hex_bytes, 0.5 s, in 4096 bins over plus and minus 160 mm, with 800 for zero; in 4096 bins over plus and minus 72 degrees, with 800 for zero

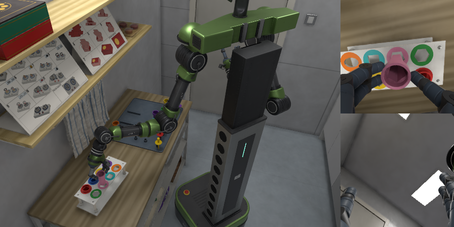R 376 770 1622, -9 -98 17, 49 -19 -85, 126, tips 0 -75 146, 12 74 147, -12 74 147. L -351 1158 926, 2 100 2, -60 2 -80, 39, tips 0 28 145, 12 -28 147, -12 -29 147. Base. Camera 2122, 1 63 78, 100 -1 0

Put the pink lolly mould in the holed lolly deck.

8008008008008008000008008008008008008008008008007FF807ABE800800800CF2800800800800800800800800800800800800
